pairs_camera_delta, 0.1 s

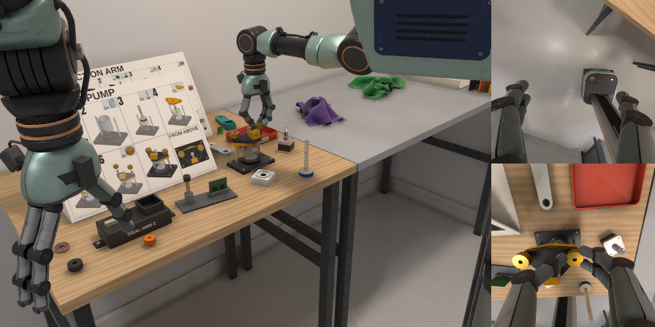R 33 -119 1288, 5 89 45, 80 -31 52, 17, tips 0 -17 145, 12 17 146, -12 18 146. L -190 108 523, 5 89 45, 45 -42 79, 126, tips 0 75 145, 12 -74 147, -12 -74 147. Base. Camera 586, -5 -89 -45

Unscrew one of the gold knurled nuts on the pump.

R: position x=+1 y=+0 z=+0 rotation rx=-1.4 ry=-25.4 rz=-12.7 grip=-15 thumb thumb_x=+0 thumb_y=+8 thumb_z=-3 index index_x=+0 index_y=-4 index_z=-1 middle middle_x=+0 middle_y=-7 middle_z=-2 | L: position x=+0 y=+0 z=+0 | base forward=+0 left=+0 turn_left=+0.0
